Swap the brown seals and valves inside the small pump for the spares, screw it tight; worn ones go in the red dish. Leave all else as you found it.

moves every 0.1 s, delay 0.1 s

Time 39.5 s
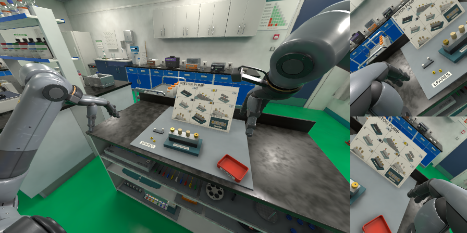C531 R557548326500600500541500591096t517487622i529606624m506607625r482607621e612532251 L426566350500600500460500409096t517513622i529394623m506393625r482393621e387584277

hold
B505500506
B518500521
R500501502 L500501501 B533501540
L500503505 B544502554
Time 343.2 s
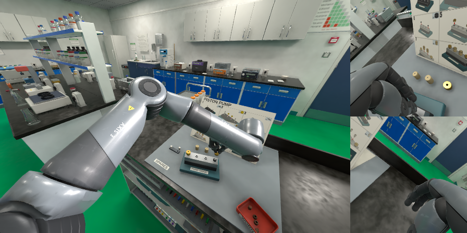C531 R638588286499600500560500580056t517511624i527583625m506583624r484583621e608519182 L553609347502600501562500421000t517460624i524446625m506447625r487460566e481528322

L496509492499488501500t502484494i499509496m500507496r500500497
L498506497t502481492i499511496m500509496
L499502499t501490497i499507498m500504499r500500497
Lt501498500i500503499m500499501r500500497
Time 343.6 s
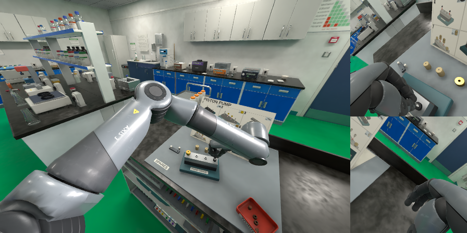C531 R638588286499600500560500580056t517511624i527583625m506583624r484583621e607519182 L551612344501600501574500433000t516456623i524447625m506450623r487460564e484531321

Lt501498499i500502499r500500497
Lt501498499r500499498
L500499501500502500500t500498499i500502499
L502494505500508500500t500505500i500496500m500494501r500500502
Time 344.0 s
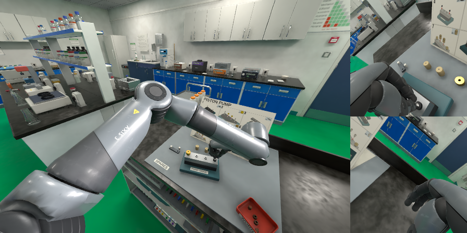C531 R638588286499600500560500580056t517511624i527583625m506583624r484583621e607519182 L551612343500600500574500432000t517458623i524447625m506448624r487459560e484531321

L506491512500518500500t500514501i501487501m500486501r500501505
L512494523500530500500t500519500i502483500m500483500r500501505
L517502534500540500500m500487500r500500504e487499505
L521512542501545500500t500507500r500500502e487506507
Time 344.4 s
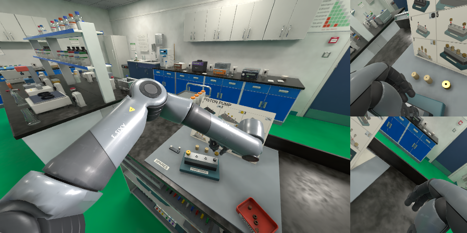C531 R638588286499600500560500580056t517511624i527583625m506583624r484583621e607519182 L554610349500600500553500415018t516470624i525436625m506436625r487460565e481530322

L522521543501546500500e486515509
L517531535501546499500e484521511
L512535526501546499500e482523511
L506531515501545499500e481520510
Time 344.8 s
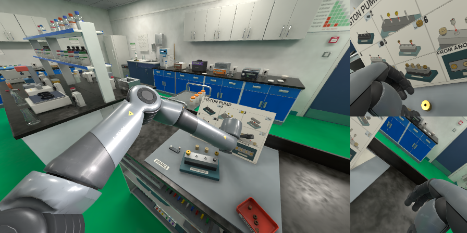C531 R638588286499600500560500580056t517511624i527583625m506583624r484583621e607519181 L564621366499600499480499402031t516477624i526429625m506429625r487460567e476535326

L502524506501541499500e483513507
L500517502501531499500e488508504
L500511501500520499500
L500506501500509499500
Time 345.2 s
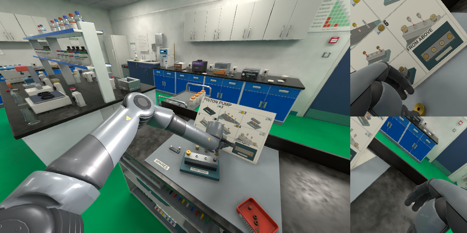C531 R638588286499600500560500580056t517511624i527583625m506583624r484583621e608519182 L565630369499600500432499427031t516477624i526429625m506429625r487460567e470541328

hold
hold
hold
L499502498
L499505498
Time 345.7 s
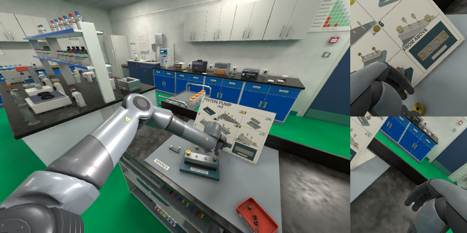C531 R638588286499600500560500580056t517511624i527583625m506583624r484583621e607519182 L565631369500600500429500430031t516477624i526429625m506429625r487460567e469542329

L499508498
L500510499
L500511500
L500511500t500495500i500503500m500503500
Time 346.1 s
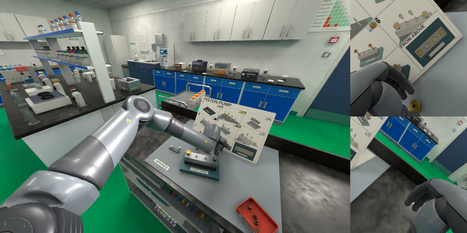C531 R638588286499600500560500580056t517511624i527583625m506583624r484583621e607519182 L565634368500600500429500430031t516477624i526429625m506429625r487460567e469544329

L499509500t500493500i500505500m500505500
L500506500i500505500m500505500
Lt500495500i499505500m500505500
Lt500495500i499505500m500505500
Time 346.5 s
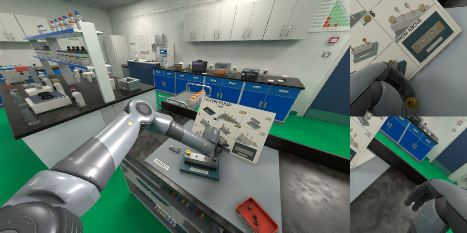C531 R638588286499600500560500580056t517511624i527583625m506583624r484583621e607519182 L565638369500600500429500429023t516472624i525433625m506433625r487460567e469547329

Lt500499500i499505500m500503500
Lm500500499
Lt501491497i500503499m500504498r500500499
Lt502483495i500505498m500507497r500500497
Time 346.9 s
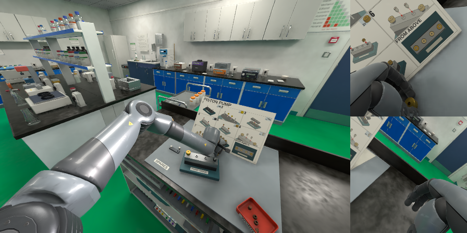C531 R638588286499600500560500580056t517511624i527583625m506583624r484583621e607519182 L565638369500600500429500430018t516471624i525438625m506436625r487460567e469548329

L499499500500499499500
L500491500500491499500t501486496i500506498r500500497
L500481499499481500500t501487496r500500497e504488498
L498466496499468500500t501486496m500508498r500500497e509479496
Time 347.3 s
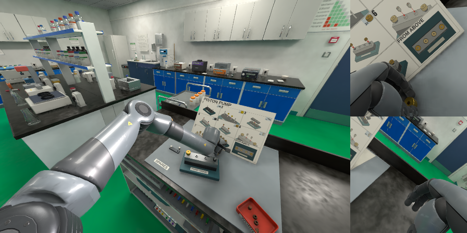C531 R638588286499600500560500580056t517511624i527583625m506583624r484583621e607519181 L565637369501600500433500426015t517468624i525438625m506436624r487460563e469547329

L496454491499456500500t502484495i499507498m500509497r500500497e513473493
L490451480499451501500t502482494i499508497m500510496r500500497e516472491
L485456470499449501500e517473489
L479468462499448501500r500499498e518480489
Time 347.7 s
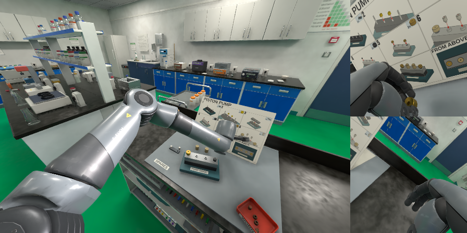C531 R638588286499600500560500580056t517511624i527583625m506583624r484583621e607519182 L563619365501600499487499401014t516468623i525438625m506436625r487460559e473537327

L477482458499450501500e518490491
L480495463498455502500e518497492
L484502473498461502500r500499499
L490507484499475501500
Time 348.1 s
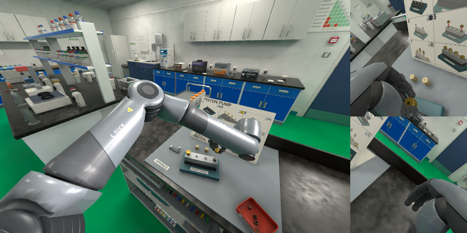C531 R638588286499600500560500580056t517511624i527583625m506583624r484583621e607519182 L553610349501600500557499418014t516468623i525438624m506436625r487459558e480531323

L495509491499489501500
L498506496499496501500
L499502499
hold
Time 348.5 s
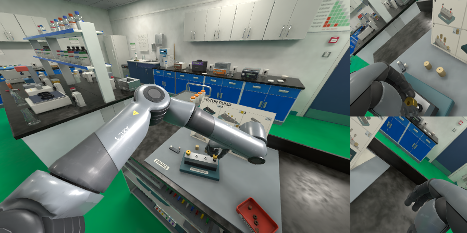C531 R638588286499600500560500580056t517511624i527583625m506583624r484583621e607519182 L550613344500600500575499433014t516468623i525438624m506436625r487458557e483533322

hold
L500502501
L501504501501500501500
L501505500
L501504500
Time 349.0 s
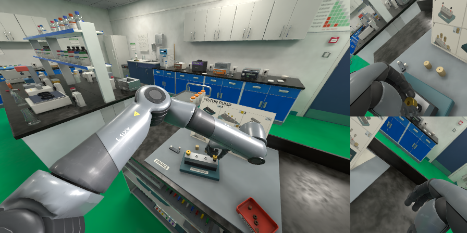C531 R638588286499600500560500580056t517511624i527583625m506583624r484583621e607519182 L550614345500600500575500434014t516468623i525438624m506436625r487458557e484534322

L500504500
L500506500
L500507500
L500508500
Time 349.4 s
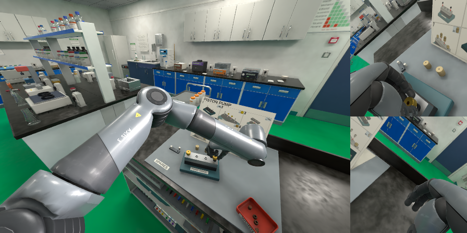C531 R638588286499600500560500580056t517511624i527583625m506583624r484583621e608519182 L551615345499600501575501434014t516468623i525439624m506436625r487458557e485535322

hold
hold
hold
L500507500e498507502
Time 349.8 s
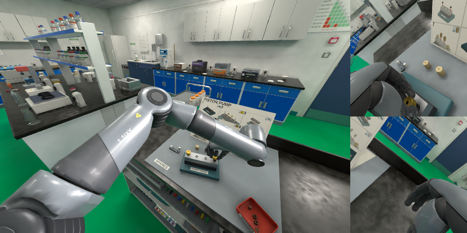C531 R638588286499600500560500580056t517511624i527583625m506583624r484583621e608519182 L551615345500600501575501434014t516467623i525439624m506436624r487458557e485535323

Le494517506
L499508500e493524508
Le493524507
hold
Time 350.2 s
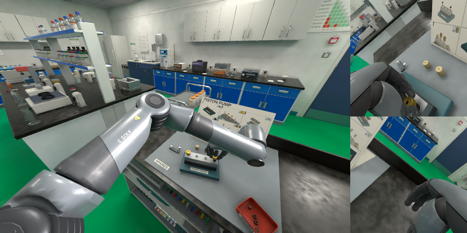C531 R638588286499600501560500580056t517511624i527583625m506583624r484583621e608519182 L551615345500600501575501434014t516467623i525439624m506436624r487458557e483540325

hold
hold
L499507500499509501500
L499507500499518501500
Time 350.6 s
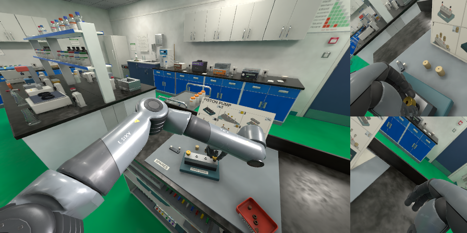C531 R638588286499600500560500580056t517511624i527583625m506583624r484583621e608519182 L551615345500600501575500434014t516467623i525439624m506436624r487458557e482544326

L500507500500525500500
L500507500500531500500
L499506500499538500500e473490506
L499506500499543500500
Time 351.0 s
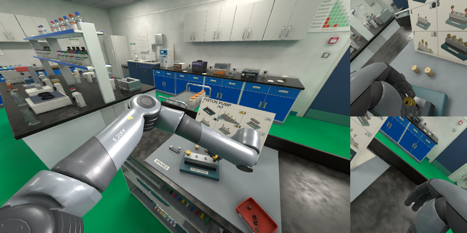C531 R638588286499600501560500580056t517511624i527583625m506583624r484583621e608519182 L551616345500600501547501412014t516468623i525439624m506436624r487458557e475541328

L499506500500549500500
L499506499500554501500e457494504
L498506499500556501500e457494501
L498506499500557500500e458497499
